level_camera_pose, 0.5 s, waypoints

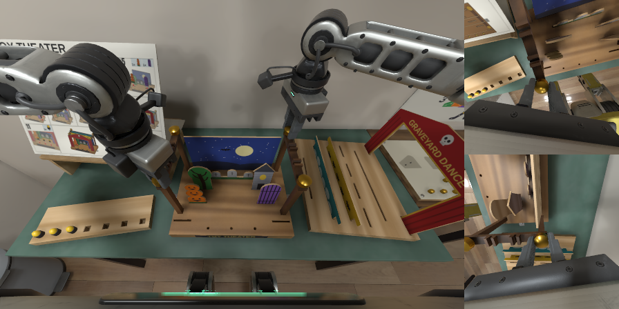R 150 309 322, 0 100 0, -17 0 99, 26. L -151 308 178, 1 100 0, 88 -1 -48, 26. Base. Head 0 52. Camera 529, 0 79 61, 100 0 0
R537577331500600500483500599026 L462577295501600500588499452026 B500500500 E500500

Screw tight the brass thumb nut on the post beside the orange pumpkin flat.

R537577331501600500582500558017 L462577295500600500495500400017
